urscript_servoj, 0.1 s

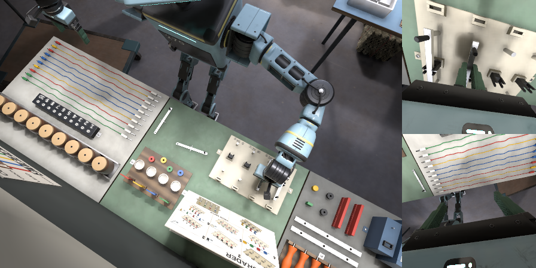R joints 144 67 -84 115 -62 115 -125, 361 -338 381, 0 0 -100, 0 -100 0, 110. L joints 114 79 -107 85 92 -75 5, 441 575 66, 0 0 -100, -1 -100 0, 11. Torso joints 443. Base. Camera 682 399 1107, -27 -15 -95, -48 88 0
servoj([2.5193, 1.1661, -1.4701, 2.0066, -1.0764, 2.0109, -2.1770]) # right
rq_move(0) # right
servoj([1.9961, 1.3811, -1.8689, 1.4808, 1.6012, -1.3107, 0.0853]) # left
rq_move(229) # left
set_torso([0.443])
set_base([0.000, 0.000, 0.0000])

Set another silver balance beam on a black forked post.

servoj([2.5194, 1.1647, -1.4701, 2.0059, -1.0762, 2.0109, -2.1762]) # right
servoj([1.9928, 1.3808, -1.8698, 1.4789, 1.6032, -1.3053, 0.0836]) # left
rq_move(255) # left
set_base([0.000, 0.000, -0.0001])
